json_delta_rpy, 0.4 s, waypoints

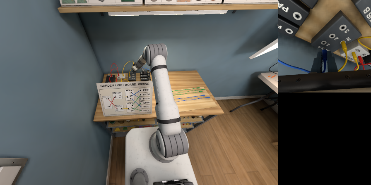R 789 142 98, 39 37 -85, -69 73 0, 11. Base. Camera -3 145 772, 59 -4 -80, -7 -100 0

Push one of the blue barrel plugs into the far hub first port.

{"arm": {"position": {"x": 0.0, "y": -0.9, "z": -16.9}, "grip": 0.00}}
